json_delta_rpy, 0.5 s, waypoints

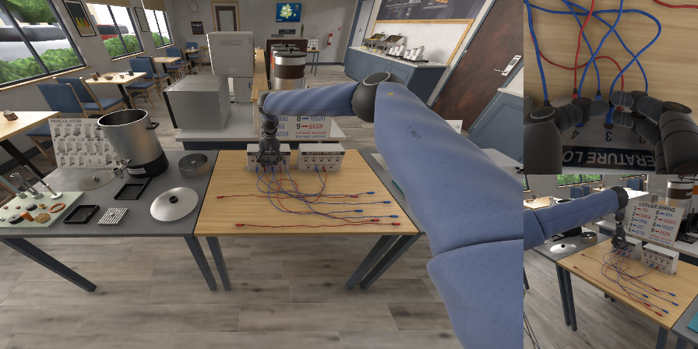R 976 -40 88, 5 1 -100, -3 100 0, 2, tips 0 -14 159, 15 9 160, -15 13 161. Base. Camera 143 -3 710, 77 0 -64, 0 -100 0

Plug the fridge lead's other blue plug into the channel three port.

{"arm": {"position": {"x": 12.5, "y": -0.4, "z": 0.4}, "rotation": {"roll": -0.3, "pitch": 0.0, "yaw": 0.3}, "grip": 0.00, "thumb": {"thumb_x": 0.0, "thumb_y": 16.5, "thumb_z": -11.2}, "index": {"index_x": 0.0, "index_y": -11.7, "index_z": -7.6}, "middle": {"middle_x": 0.0, "middle_y": -15.2, "middle_z": -8.2}}, "base": {"forward": 0.2, "left": 0.6, "turn_left": 0.0}}
